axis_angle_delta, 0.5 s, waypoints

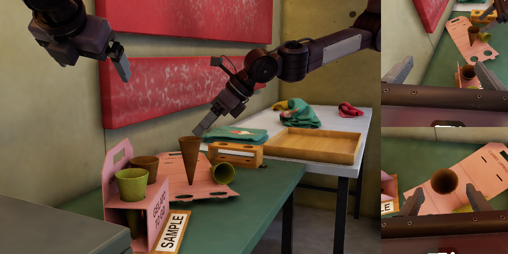R 466 46 159, 64 21 -73, 32 -95 0, 76. L 483 368 320, 42 -73 -54, -91 -36 -23, 110. Base. Camera -16 790 334, 56 -80 -19, -82 -57 -1

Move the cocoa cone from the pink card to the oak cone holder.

right position: 2.9 0.9 -3.2; rotation: 0.89 -0.45 -0.08 0.3; gripper: 6.9
left position: 0.0 0.0 0.0; rotation: 0.60 -0.80 0.01 0.1
